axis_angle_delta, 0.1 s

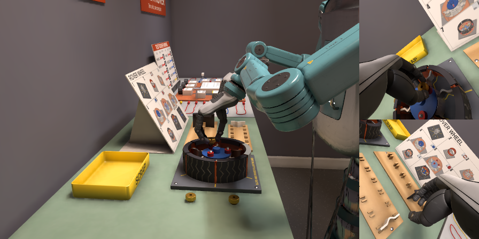R 381 -374 108, 0 0 -100, 94 34 0, 24, tips 15 27 124, 24 66 125, 6 66 125. L 449 25 85, 0 0 -100, -97 -25 0, 16, tips 14 -31 124, 24 -62 125, 6 -62 125. Base. Camera 421 888 387, 13 -95 -27, -99 -13 -2

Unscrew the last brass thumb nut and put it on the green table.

right position: 0.0 0.0 0.0; gripper: 2.4; thumb: 0.0 0.0 0.0; index: 0.0 0.0 0.0; middle: 0.0 0.0 0.0
left position: -0.1 0.3 0.4; rotation: 0.00 0.00 -1.00 1.5; gripper: 0.2; thumb: 0.1 -2.1 -0.7; index: -0.2 1.0 -0.3; middle: 0.0 0.9 -0.4
base: 0.0 0.0 0.0
